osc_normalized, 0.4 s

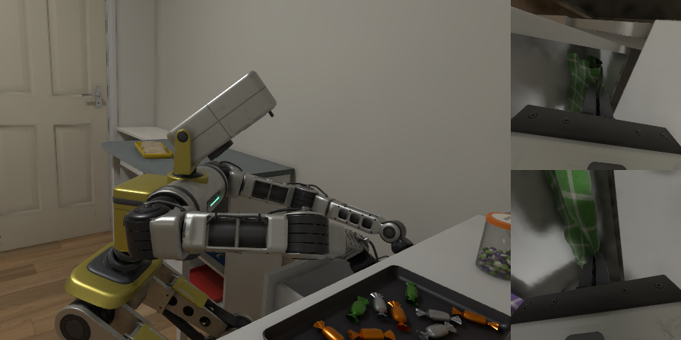R 588 -74 632, 57 -47 -68, 52 -43 73, 3. L 708 69 633, 56 -47 -69, 53 -44 73, 3. Base. Camera 343 -814 1142, -15 96 -23, 98 18 7

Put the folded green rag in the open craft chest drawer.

[-0.095, 0.084, -0.117, 0.078, 0.106, -0.012, 0.90, -0.099, 0.088, -0.123, 0.072, 0.096, 0.000, 0.92, 0.000, 0.000, 0.000]
